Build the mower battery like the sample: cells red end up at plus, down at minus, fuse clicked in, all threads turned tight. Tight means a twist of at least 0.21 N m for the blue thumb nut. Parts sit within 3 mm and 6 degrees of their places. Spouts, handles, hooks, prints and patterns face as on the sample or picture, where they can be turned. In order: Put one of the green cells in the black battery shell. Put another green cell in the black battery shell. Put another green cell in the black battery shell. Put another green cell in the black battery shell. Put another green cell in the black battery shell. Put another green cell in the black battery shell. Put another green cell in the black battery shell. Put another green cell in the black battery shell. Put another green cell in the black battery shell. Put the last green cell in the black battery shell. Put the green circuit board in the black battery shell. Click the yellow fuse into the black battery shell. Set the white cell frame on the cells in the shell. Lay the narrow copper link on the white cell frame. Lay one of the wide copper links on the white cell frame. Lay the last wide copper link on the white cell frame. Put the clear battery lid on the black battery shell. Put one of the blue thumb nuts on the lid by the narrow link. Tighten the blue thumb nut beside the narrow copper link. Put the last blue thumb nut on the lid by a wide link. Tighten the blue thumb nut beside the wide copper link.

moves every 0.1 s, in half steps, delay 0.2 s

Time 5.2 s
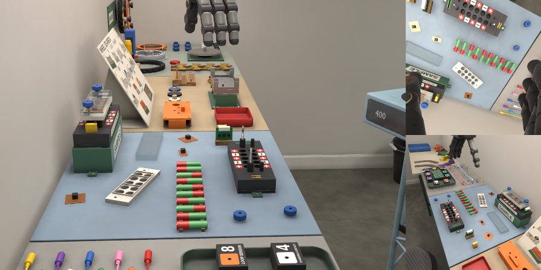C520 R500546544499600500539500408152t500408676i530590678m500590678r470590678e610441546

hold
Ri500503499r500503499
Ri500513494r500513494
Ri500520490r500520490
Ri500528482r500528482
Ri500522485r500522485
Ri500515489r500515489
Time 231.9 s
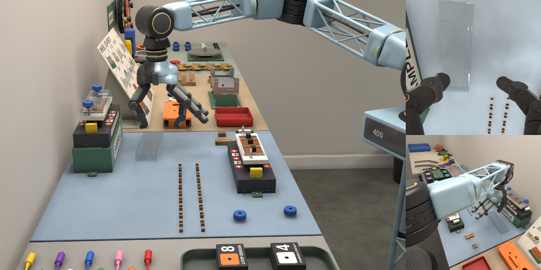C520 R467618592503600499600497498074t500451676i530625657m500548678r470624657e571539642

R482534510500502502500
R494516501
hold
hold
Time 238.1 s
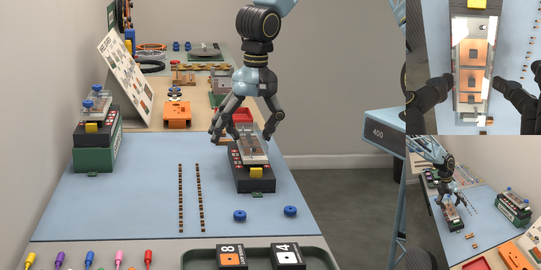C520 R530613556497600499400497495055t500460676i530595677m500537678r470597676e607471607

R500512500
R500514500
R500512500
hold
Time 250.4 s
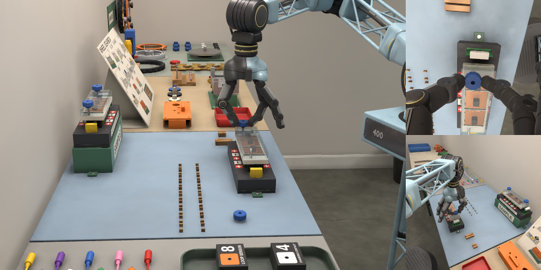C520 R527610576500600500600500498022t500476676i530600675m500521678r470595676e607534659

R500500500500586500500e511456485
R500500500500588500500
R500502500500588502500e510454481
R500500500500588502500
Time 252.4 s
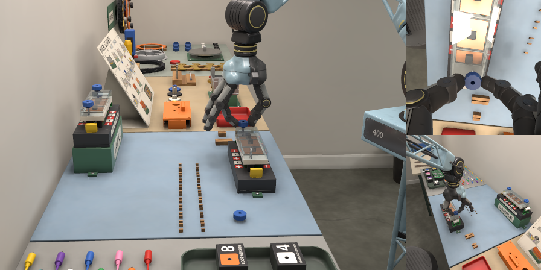C520 R526611576499600500400500493022t500476676i530600675m500520677r470595676e613483625

R500500500500588500500e496458439
R500500500500588502500
R500500500500588500500e495464442
R500500500500586500500
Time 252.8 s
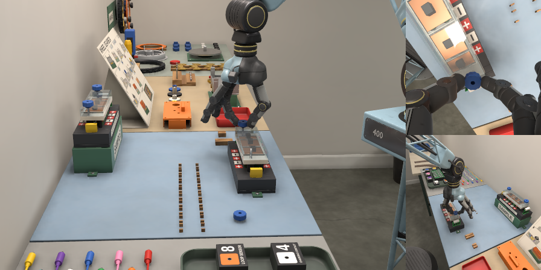C520 R526611576499600500414499551022t500476676i530600675m500521677r470595676e613474614

R500500500498586500500e494472446
R502500500500586502500e495472444
R500500500500588500500
R500500500500586500500e492478448
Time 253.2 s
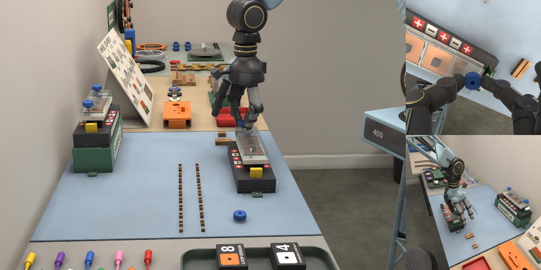C520 R526611576499600500459500591022t500475676i530600675m500520677r470595676e612467602

R500500500500582500500
R500500500500572500500e493486461
R500500500500546500500
R500500500
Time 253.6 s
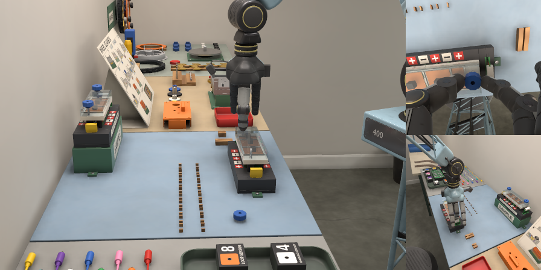C520 R527611576499600500518500598022t500475676i530600675m500520677r470595676e610462591

hold
hold
R500500500500500500500t500506498m500491497
Rt500501500m500499500
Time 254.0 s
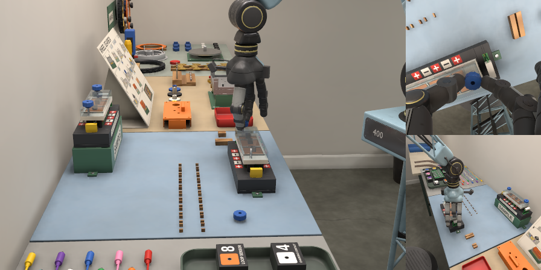C520 R527611576499600500537500593022t500475676i530600675m500520677r470595676e610461588

Rt500499500m500501500
Rt500499500
Rt500499500m500501500
Rt500499500
Rt500497500m500502500
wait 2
Rt500500499i500512492m500502500r500514493
R500500500500486500500i500518488r500520489
R500498500500458500500t500501500i500519487m500502500r500522486e505508523
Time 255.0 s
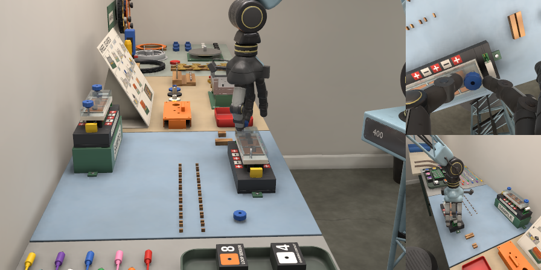C520 R527611576499600500538500593030t500471676i530600675m500524678r470595676e610461588

R500496500500434500500t500500501i500515489r500515489
R498496500500420500500i500509493r500511491e509518547
R498498498500414500500i500505495r500507494
R500500500500414500500e507526558
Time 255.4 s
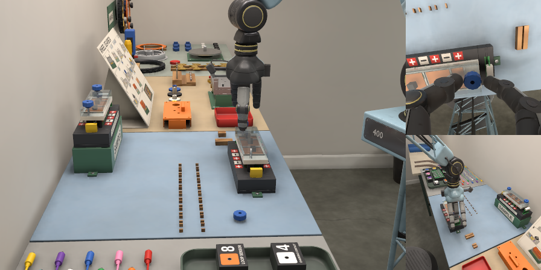C520 R527610576499600500507500600032t500472676i530621661m500526678r470618662e610462592

R500500500500414500500i500501499r500503498
R500500500500414500500i500505496e506530560
R498500498500414500500i500505496e506534562
R500500498500416500500
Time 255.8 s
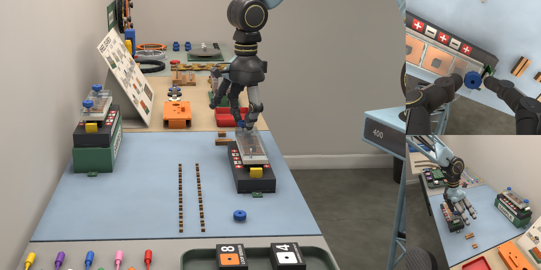C520 R526610576499600500449499586032t500471676i530621661m500526678r470625657e612467602

R500498500500416500500e506540562
R500498498500414500500
R500500500500414500500e502548563
R500502498500414500500
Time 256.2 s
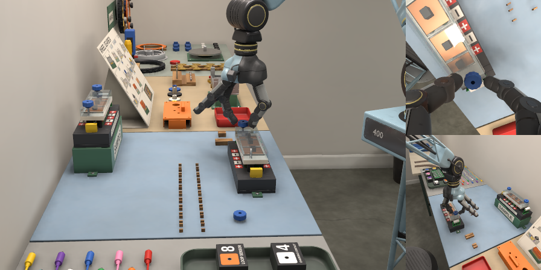C520 R526610576499600500409499542032t500471676i530624658m500526678r470625657e613474614

R500500498502414500500e499552560
R500500500502414500500
R500500500500414498500e496554554
R500500500500416498500e496554552
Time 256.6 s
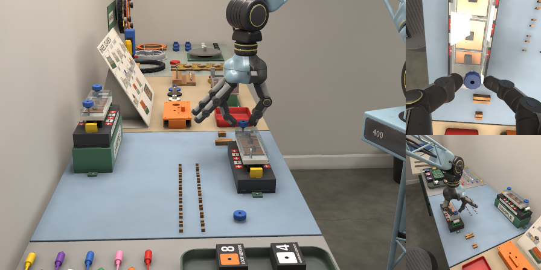C520 R526610576499600500402499483032t500471676i530623658m500526678r470625657e614483626

R500500500500416500500
R502502500502414500500e496552546
R502500498502414500500
R500500498500414500500e493556541
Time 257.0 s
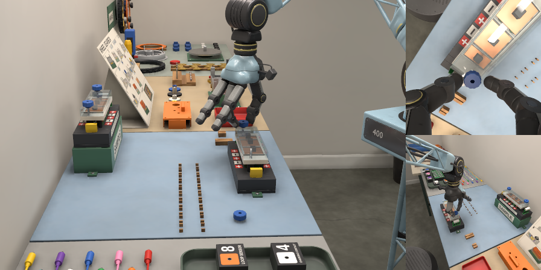C520 R526610576499600500428499430032t500471676i530623658m500526678r470625657e613494637

R500500500500414500500
R502500500500414500500e494556536
R502500500502416500500
R500502498502416500500e488554529
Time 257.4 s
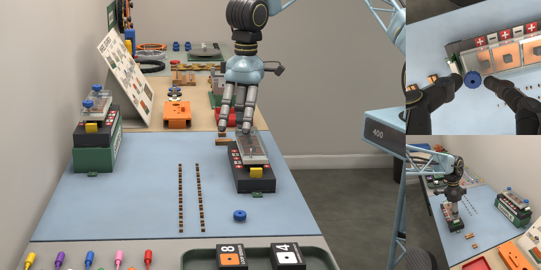C520 R527610576499600500481500402032t500471676i530623658m500526678r470625657e613505645

R500502500502414500500
R500500500500414500500e490556527
R502500500500414500500
R502500500500414500500e493550522
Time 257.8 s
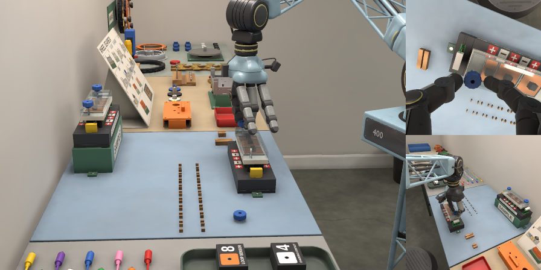C520 R526610576499600500540501408032t500471676i530623658m500526678r470625657e611516651

R500502500502414500500
R500502500502414500500e488550517
R500502500500418500500t500505499m500497500
R500502500500422498500t500506499m500495500e491546516
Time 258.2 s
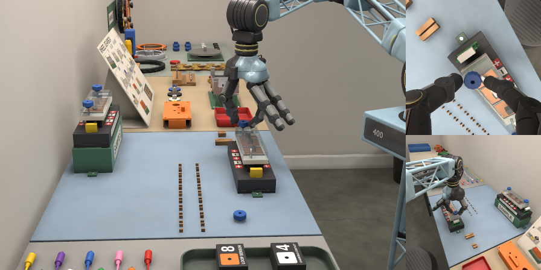C520 R527610576499600500585501447032t500471676i530623658m500526678r470625657e610526656

R500500502502442500500
R500500498502470500500t500501500m500495500
R502500498500508500500t500501500m500499500
R502500498500542500500t500505498i500499500m500493497r500498502e503480493
